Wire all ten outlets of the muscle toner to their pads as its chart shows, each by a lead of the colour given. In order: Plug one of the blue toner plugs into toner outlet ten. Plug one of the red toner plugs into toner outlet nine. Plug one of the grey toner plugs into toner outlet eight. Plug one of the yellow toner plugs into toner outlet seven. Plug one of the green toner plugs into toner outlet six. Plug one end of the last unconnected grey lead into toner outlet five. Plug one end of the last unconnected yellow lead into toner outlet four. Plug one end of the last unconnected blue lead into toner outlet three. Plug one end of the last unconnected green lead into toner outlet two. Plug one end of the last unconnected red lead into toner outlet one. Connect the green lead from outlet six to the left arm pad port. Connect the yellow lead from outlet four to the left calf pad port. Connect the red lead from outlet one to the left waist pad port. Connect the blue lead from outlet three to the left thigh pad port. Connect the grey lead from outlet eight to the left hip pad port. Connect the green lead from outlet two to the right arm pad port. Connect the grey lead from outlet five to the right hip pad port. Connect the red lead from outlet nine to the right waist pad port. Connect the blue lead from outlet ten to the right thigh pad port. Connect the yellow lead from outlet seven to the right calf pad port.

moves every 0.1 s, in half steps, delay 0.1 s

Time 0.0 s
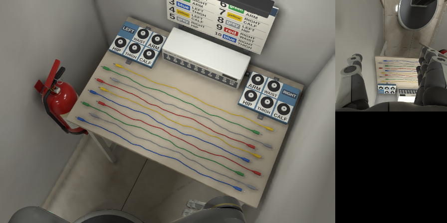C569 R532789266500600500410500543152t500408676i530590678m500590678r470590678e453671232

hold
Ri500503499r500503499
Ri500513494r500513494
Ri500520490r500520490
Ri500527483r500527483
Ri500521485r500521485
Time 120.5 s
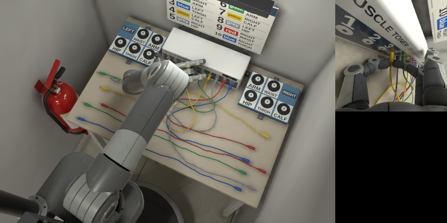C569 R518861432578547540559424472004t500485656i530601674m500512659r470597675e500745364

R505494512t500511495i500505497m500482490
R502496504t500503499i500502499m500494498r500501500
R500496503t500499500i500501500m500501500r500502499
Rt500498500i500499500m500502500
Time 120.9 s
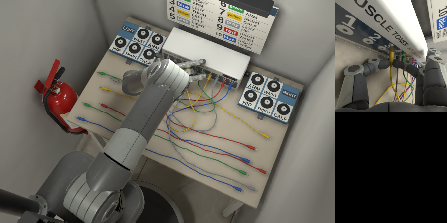C569 R518861431579546541559424472005t500484657i530603674m500513659r470597675e499745364

Rt500497500m500503500
Rt500497500i500498502m500503500
Rt500497500i500501500m500504500r500505497
Rt500498499m500502500
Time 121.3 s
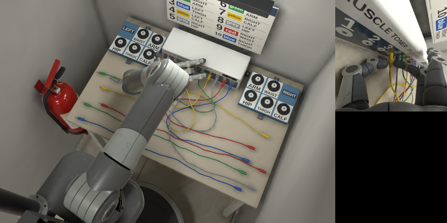C569 R518860432579546541559424472012t500481657i530601674m500516659r470598675e499745365

Rt500499499i500503499r500504498
R497498497t500501500i500504498m500499500
R493494496t500501500e505500497
R488486493502502501500i500505497r500503499e501492498
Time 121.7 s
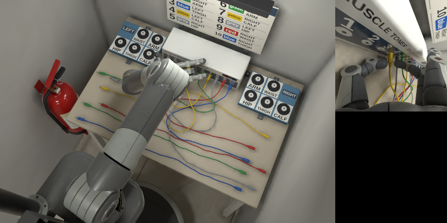C569 R518860432579546541559424472014t500480656i530604673m500517659r470603672e499745365

R487482484503504503500t500501501i500512492m500501501r500512493e498480499
R491476470505508507500t500500501i500514489r500515490e506472492
R504474451507516511500i500512490r500514490e521464481
R519474430512522517500i500509492r500510492e532456470
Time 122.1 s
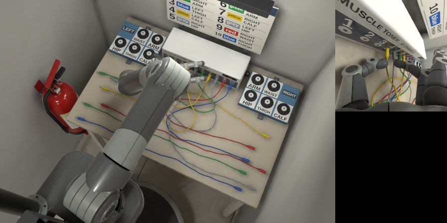C569 R516855425579549537561429465014t500480657i530618663m500518660r470617663e502739362

R528476415514528521500i500506495r500506495e545454457
R534484404514534521500i500504497r500504497e545458454
R537492401515536520500e544462453
R538496400513536519500i500501499r500501499e543468450
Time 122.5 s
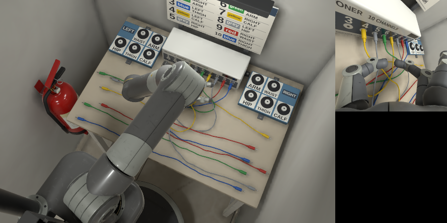C569 R521851407578557527561442446014t500480657i530624657m500518660r470624657e509731355

R540500398513538519500r500501499e543474447
R538504397513540516500e539478449
R537506398513540513500e535480451
R535506400514540511500e533484450
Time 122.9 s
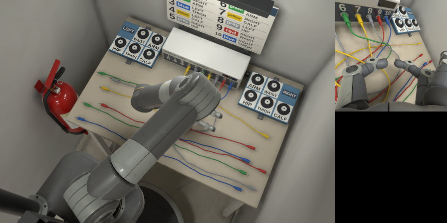C569 R530852384575565512549457424014t500480657i530624657m500518660r470623659e519725343

R535506400512540510500e532484448
R537506398511540509500e528486450
R537506398511542506500e526486449
R534506399510542503500e525488448
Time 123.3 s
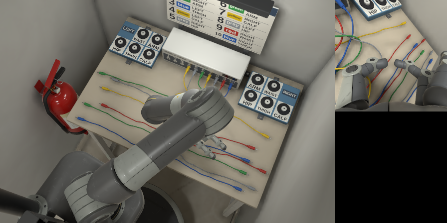C569 R538853361571570496526468409014t500480657i530625657m500518660r470623658e526721331

R534504399509542502500e523490449
R534504399508542499500e521490452
R534506399510542498500e519494451
R534506399508542496500e518496450
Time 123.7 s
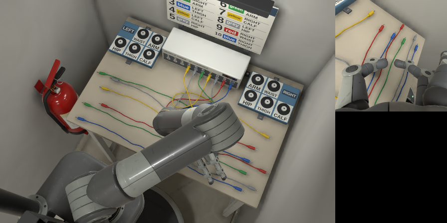C569 R545854338567572479495476403014t500480657i530625657m500518660r470623658e531718320

R533504400507540495500e516496451
R528504412505536494500e514500457
R524504427505532494500
R517504447504522495500
